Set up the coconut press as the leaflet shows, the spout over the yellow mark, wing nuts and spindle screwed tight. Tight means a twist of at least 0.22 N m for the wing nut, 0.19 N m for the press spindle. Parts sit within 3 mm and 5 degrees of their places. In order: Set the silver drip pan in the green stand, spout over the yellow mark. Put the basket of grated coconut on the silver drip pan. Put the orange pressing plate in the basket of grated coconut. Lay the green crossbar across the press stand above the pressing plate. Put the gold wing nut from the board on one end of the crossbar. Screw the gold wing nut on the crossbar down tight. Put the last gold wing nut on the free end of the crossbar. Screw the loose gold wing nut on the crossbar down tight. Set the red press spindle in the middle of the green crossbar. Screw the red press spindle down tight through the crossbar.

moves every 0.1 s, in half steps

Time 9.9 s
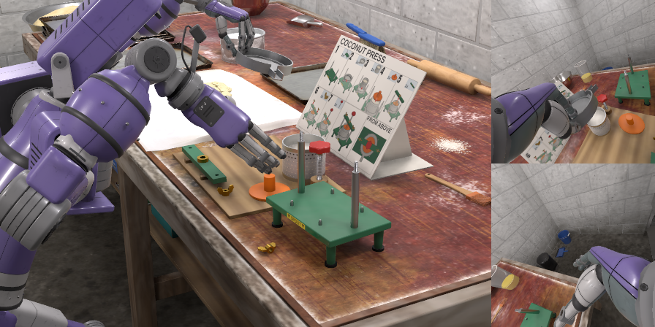C524 R501627566548562562555534424096t515488623i521606624m504606625r487607622e415637522 L493641750518597483405522524000t516463624i522448626m504448625r487443622e404644757

B501501492
B503501480
B505501464
B507501450
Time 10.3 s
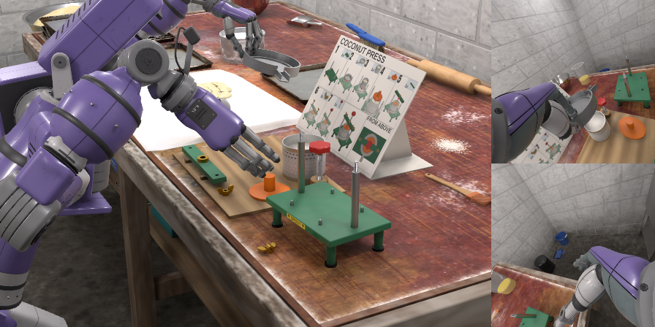C524 R498627561552562560551534421096t515488623i521606624m504606625r487607622e411637521 L500641745517597482407522529000t516463624i522448626m504448625r487443622e411644756

B509502438
B510502430
B511502425
B511502423
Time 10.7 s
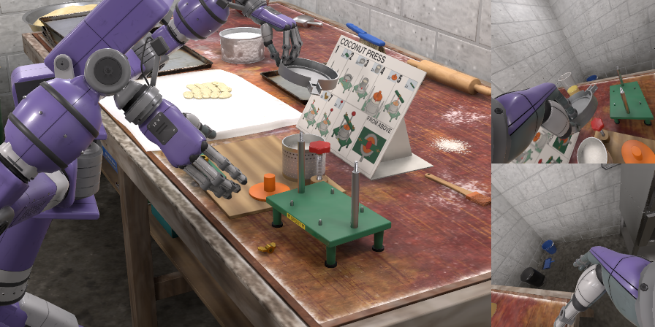C524 R485627542562561548535534413096t515488623i521606624m504606625r487607622e392637520 L523642722513597479414521547000t516463624i522448626m504448625r487443622e438644750

B511503425
B510502431
B509502437
B507501447
